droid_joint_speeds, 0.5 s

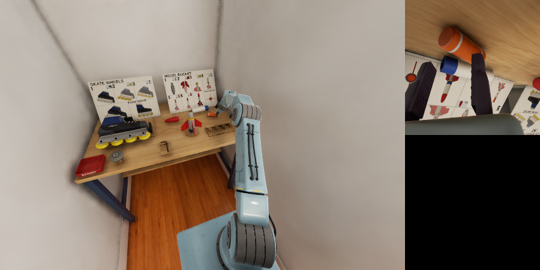R joints 27 61 14 51 -4 55 -89, 791 -220 59, 47 16 -87, -67 70 -24, 44. Torso joints 383. Camera 19 158 617, 70 -24 -67, -32 -95 0

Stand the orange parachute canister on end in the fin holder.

[0.04, 0.02, 0.13, 0.19, -0.17, -0.50, -0.56, 0.39, 0.000]
